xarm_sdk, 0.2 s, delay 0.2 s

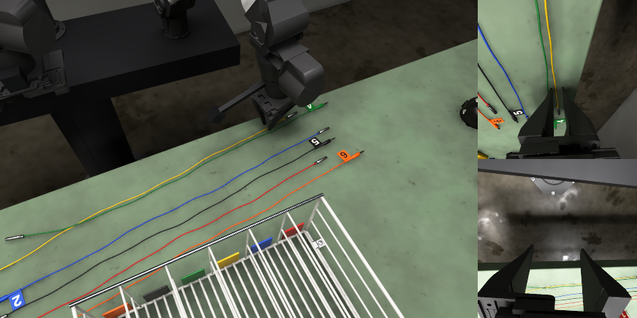R 268 1 108, 4 6 -100, 1 100 6, 75. L 418 392 14, -7 27 -96, -98 -21 1, 15. Camera 836 151 607, -50 22 -84, 37 93 2
right.set_servo_cartesian([267.6, 1.0, 108.5, 176.4, 2.0, 179.4])
right.set_gripper_position(850)
left.set_servo_cartesian([417.7, 392.4, 13.8, 179.5, 16.3, -77.8])
left.set_gripper_position(170)

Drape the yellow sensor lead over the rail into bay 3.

left.set_servo_cartesian([417.0, 392.4, 13.3, 180.1, 16.4, -77.7])
left.set_gripper_position(22)
